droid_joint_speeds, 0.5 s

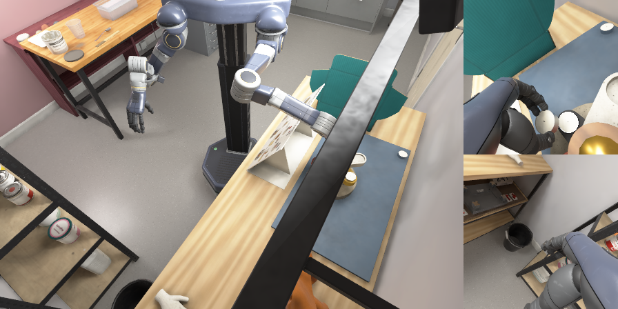R joints 78 43 -66 128 41 -97 19, 406 -283 200, 0 0 -100, 100 0 0, 96, tips 15 -12 123, 21 106 124, 4 106 125, -13 107 122, -28 104 102. L joints -6 89 106 81 -128 -67 99, 354 525 135, 9 12 -99, 93 -37 4, 32, tips 15 -23 125, 24 -70 125, 6 -69 125, -10 -43 56, -22 -41 51. Torso joints 656. Base. Camera 1098 311 1021, -57 -18 -80, -22 97 -6

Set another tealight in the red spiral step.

[-0.01, 0.02, 0.03, 0.01, 0.02, -0.02, 0.01, 0.00, 0.000, 0.000, 0.000, 0.000, 0.000, 0.000, 0.000, 0.000, 0.000, 0.000, 0.000, 0.000, 0.000, 0.000, 0.000, -0.01, -0.04, -0.01, -0.48, 0.00, -0.56, 0.82, 0.82, 0.000, 0.000, 0.000, 0.000, 0.000, 0.000, 0.000, 0.000, 0.000, 0.000, 0.000, 0.000, 0.000, 0.000, 0.000, -0.007, 0.000, 0.000, 0.000]
